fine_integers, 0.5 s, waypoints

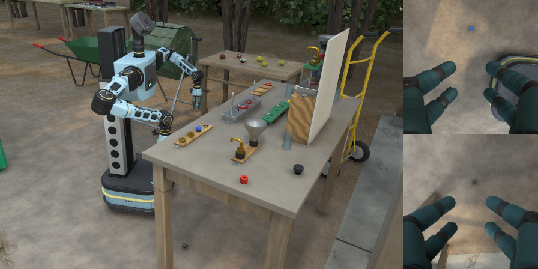R 306 -355 607, 0 0 -100, 43 90 0, 34, tips 18 -25 131, 19 25 131, -19 26 131, -19 -26 131. L 318 387 605, 0 0 -100, 8 -100 0, 33, tips 19 25 131, 19 -25 131, -19 -25 131, -19 25 131. Base. Camera 738 -1750 1481, -15 88 -46, 98 19 3
30557,-35545,60662,6940,30612,5,3445,1818,-2539,13138,1857,2526,13101,-1857,2551,13131,-1857,-2559,13122,31849,38677,60521,-31391,-1209,-2,3349,1866,2473,13111,1857,-2496,13097,-1857,-2479,13095,-1857,2475,13105,0,0,0

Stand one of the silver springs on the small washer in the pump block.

30571,-35527,47920,6935,30598,14,3419,1817,-2558,13053,1857,2593,13086,-1857,2517,13115,-1857,-2570,13116,31812,38703,47739,-31395,-1212,-18,3353,1866,2478,13108,1857,-2503,13091,-1857,-2409,13103,-1857,2509,13112,6,23,0
